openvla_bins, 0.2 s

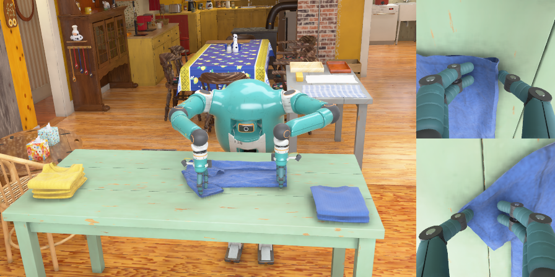R -26 215 1867, 4 93 36, 16 -36 92, 36, tips 0 -27 146, 12 26 147, -12 26 147. L 317 188 1895, 5 93 38, -16 38 -91, 36, tips 0 27 146, 12 -26 147, -12 -26 147. Base. Camera 1661, -4 -93 -35

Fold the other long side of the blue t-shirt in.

128 128 128 128 128 128 73 128 128 128 128 128 128 128 128 128 128 128 128 128 128 127 73 128 128 128 128 128 128 128 128 128 128 128 128
